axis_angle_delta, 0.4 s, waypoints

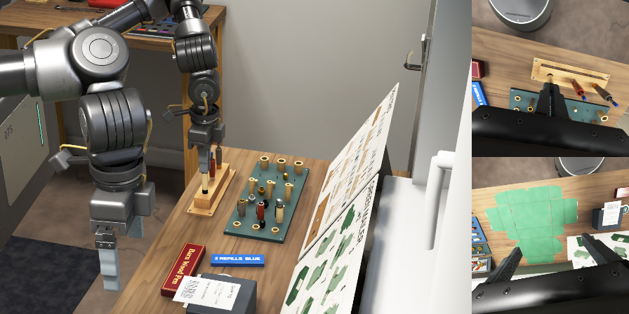R 458 -425 383, 0 0 -100, 0 100 0, 110. L 439 278 111, -1 1 -100, 12 99 0, 5. Base. Camera 726 -1231 1022, -12 86 -50, 99 14 1

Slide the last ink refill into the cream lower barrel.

right position: 0.0 0.0 0.0
left position: 0.0 0.0 0.0; gripper: 2.0
base: 0.0 0.0 0.0
